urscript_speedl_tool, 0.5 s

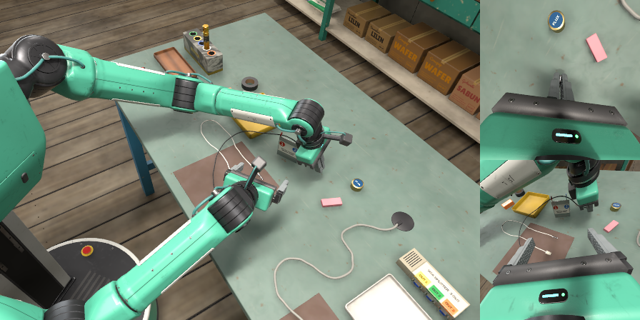R 74 735 546, 38 50 78, 90 0 -43, 110. L 248 818 644, 34 94 2, -53 21 -82, 4. Camera 869, 2 78 63, 100 -3 0

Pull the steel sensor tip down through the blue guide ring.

speedl(in_tool([0.000, 0.000, 0.000, 0.00, 0.00, 0.00]), a=5) # right
rq_move(0) # right
speedl(in_tool([0.002, -0.002, -0.011, 0.00, 0.00, 0.00]), a=5) # left
rq_move(198) # left
